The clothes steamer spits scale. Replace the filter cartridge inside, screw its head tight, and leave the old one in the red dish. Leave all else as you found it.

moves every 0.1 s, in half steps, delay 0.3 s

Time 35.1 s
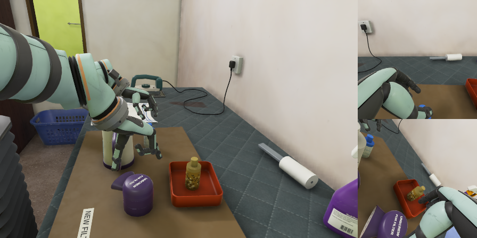C523 R481564344500600500586500551058t513491604i513587605m506537562e443494264 L478566413541574447421500439019t513483605i513438605m506463563e377559452

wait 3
R496496502
hold
hold
R498496501 L496508502t500498500i500502500
L496518502t500495499i501505499m500500499
L496526502t500498500i500502500
L496530500t500496499i500504499
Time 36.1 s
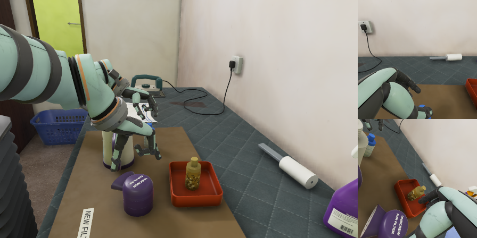C523 R481564344500600500586500551058t513491604i513587605m506537562e443494264 L478566413541574447421500439019t513483605i513438605m506463563e377559452

L497526499t499500500i499500500
L498520501t500497500i500504500
L498510501t500497501
hold
Lt500496500i500504500
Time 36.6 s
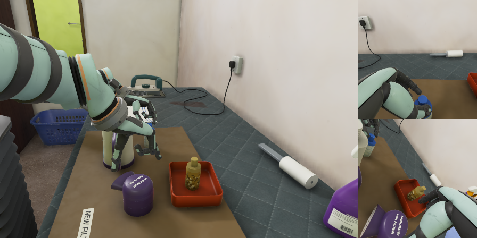C523 R481564344500600500586500551058t513491604i513587605m506537562e443494264 L477574413541574447421500439013t513479604i513442605m506463562e374561451

Lt500495500i500504500
Lt499495500
Lt500497499
Lt500492497i501507497m500500499
Lt501487495i502513495m500500497
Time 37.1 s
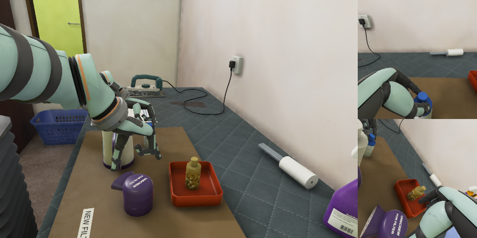C523 R481564344500600500586500551058t513491604i513587605m506537562e443494264 L478575413541574447421500439007t513475605i513447605m506463562e374561451

Lt501486495i502514495
L496486500m500500497
L496472500t502487496m500500497
L494450496e516484510
Re503496505 L491432491500502500500m500500497
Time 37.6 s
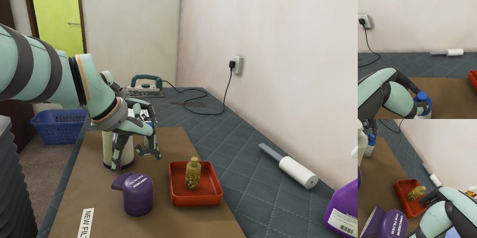C523 R481564344500600500586500551058t513491604i513587605m506537562e443494264 L478575413541574447421500439005t513473604i513448605m506463560e374561451

L486418485500506500500e526476507
L479408477500510500500e530478507
L477406472500510500500m500500498e534476505
L476402470500510500500
L473406469500510500500
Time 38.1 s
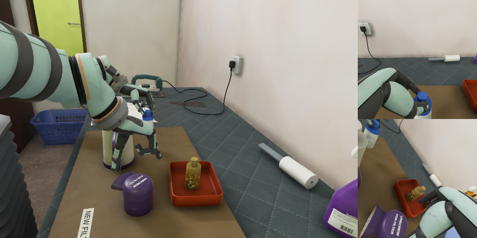C523 R481564344500600500586500551058t513491604i513587605m506537562e443494264 L475558410540574446419500441005t513473604i513448605m506463555e379556453

L471410465500512500500m500499499
L460428453500512500500
L451452439500512500500
L451478439498510501500
L459500449498508501500
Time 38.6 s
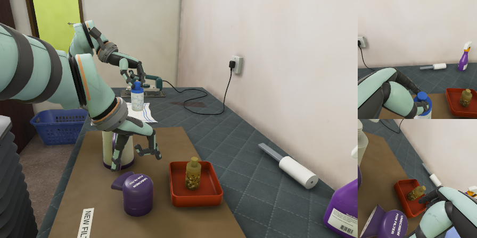C523 R481564344500600500586500551058t513491604i513587605m506537562e443494264 L468534401534574442414500449005t513473604i513448605m506462553e389548452

L474514471
L488518490500502500500
L495510498
hold
hold
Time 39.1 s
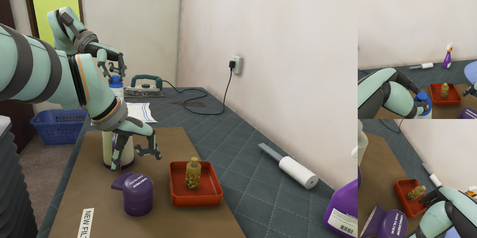C523 R481564344500600500586500551058t513491604i513587605m506537562e443494264 L459532388530574440411500455005t513473604i513448605m506462553e390549448

hold
L496506502
L496514502
L497516504
L497514504
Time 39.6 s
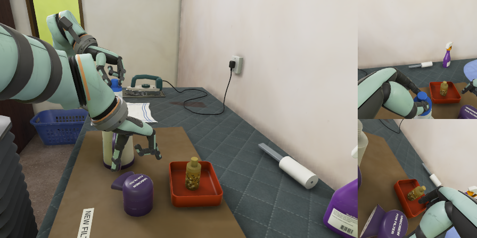C523 R481564344500600500586500551058t513491604i513587605m506537562e443494264 L458534388530574440410500455005t513473604i513448605m506462553e389550448

L496514502
L497512499
hold
hold
hold
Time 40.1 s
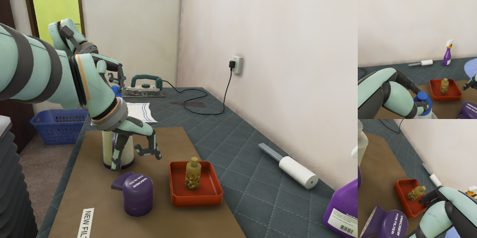C523 R481564344500600500586500551058t513491604i513587605m506537562e443494264 L458539388530574440410500455005t513473604i513448605m506462553e386553448

L496506502t502481492i503519492
L496516502t503479491i504521491
L498522501t502478491i504522491
L497524499
L496526500
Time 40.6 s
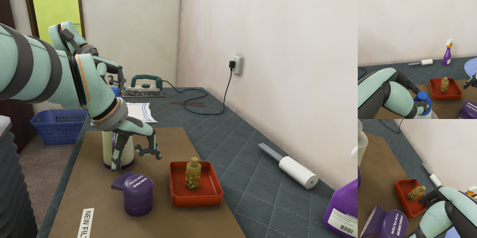C523 R481564344500600500586500551058t513491604i513587605m506537562e443494264 L458541388530574440410500455004t513472604i513448605m506462553e384554448

L496528502i503522490
L498528501
L498530501
L498530501
L498528501
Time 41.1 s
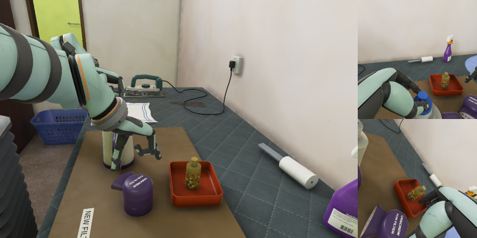C523 R481564344500600500586500551058t513491604i513587605m506537562e443494264 L458549388530574440410500455004t513472604i513448605m506462553e380558448

L498524501
L498520501
L498518501
hold
hold
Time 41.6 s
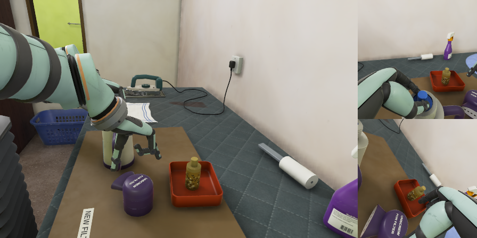C523 R481563344500600500586500551058t513491604i513587605m506537562e443494264 L458554388531574440410501456004t515472604i514449605m506462553e377560449

hold
L499512498t500483494i502516494
L499506498t500494498i501506498
L498500501t500501500i500499500
L498492501t500501500
R498492501 L497482499t499502500i499498500e511488504
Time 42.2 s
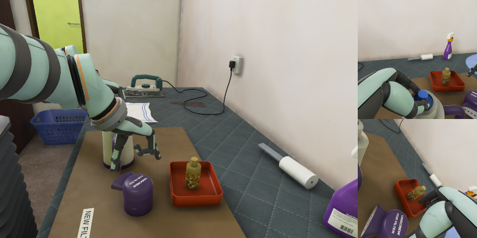C523 R481564344500600500586500551058t513491604i513587605m506537562e444494264 L458554388531574440410501456004t516472604i514449605m506462553e377561449

R496488500 L496472500t500502500i500498500
R496488500 L488462511496496496500t500506500i500494500m500500501
R496492500 L480460522489494492500t499512500i500488500m500501504
R496498502 L470480533483490488500t498516500i499483500m500502506
R496506502 L464504543478486487500t498518500i499481500m499501506
